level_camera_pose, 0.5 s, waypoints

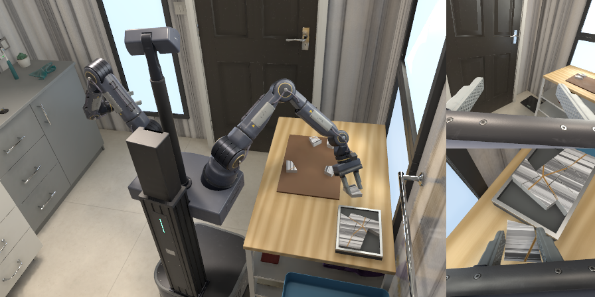R 436 1207 1121, 23 77 -59, -93 0 -37, 47. L -547 985 1641, 86 7 51, 52 -3 -86, 110. Base. Camera 2060, -6 64 77, 100 10 0
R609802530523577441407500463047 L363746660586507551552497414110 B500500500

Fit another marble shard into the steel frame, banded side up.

R620802511499577436400500502037 L363746660586507551552498414110
